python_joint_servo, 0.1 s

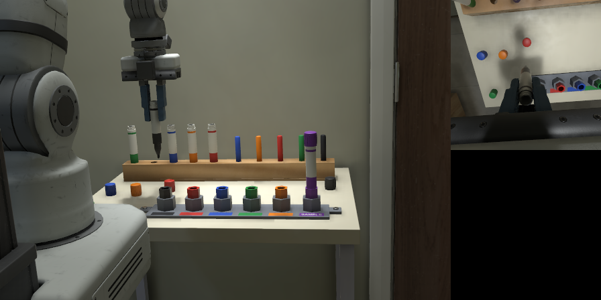R joints 6 14 121 0 45 -6, 481 -44 177, 0 0 -100, -1 -100 0, 18. Torso joints 536. Base. Camera -590 -374 353, 96 17 -23, 16 -99 -5
arm.servo_j([0.105, 0.245, 2.109, 0.003, 0.784, -0.101])
arm.gripper.move(0.018)
torso.move(0.536)
base.move(0.000, 0.000, 0.000)

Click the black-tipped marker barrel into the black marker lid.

arm.servo_j([0.169, 0.165, 2.247, -0.001, 0.731, -0.162])
arm.gripper.move(0.010)
